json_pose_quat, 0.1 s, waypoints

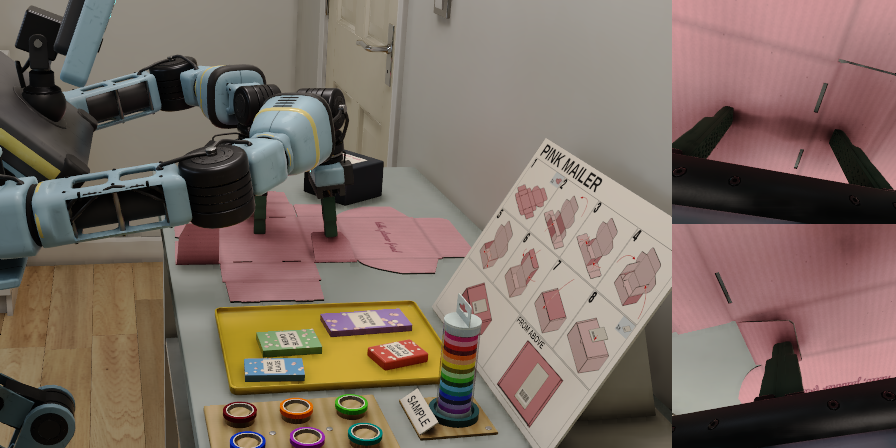R 640 -37 42, 13 -3 -99, 3 100 -2, 0. L 531 114 15, 1 0 -100, 2 100 0, 110. Base. Camera 330 -1576 599, 19 92 -33, 98 -19 5
{"right": {"position": [0.640, -0.037, 0.042], "rotation": [0.067, 0.016, 0.998, -0.012], "gripper": 0.000}, "left": {"position": [0.531, 0.114, 0.015], "rotation": [0.003, 0.010, 1.000, 0.000], "gripper": 0.110}, "base": [0.000, 0.000, 0.000]}

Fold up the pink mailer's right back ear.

{"right": {"position": [0.641, -0.032, 0.024], "rotation": [0.066, 0.011, 0.998, -0.011]}, "left": {"position": [0.531, 0.115, 0.005], "rotation": [-0.001, 0.006, 1.000, 0.003]}}
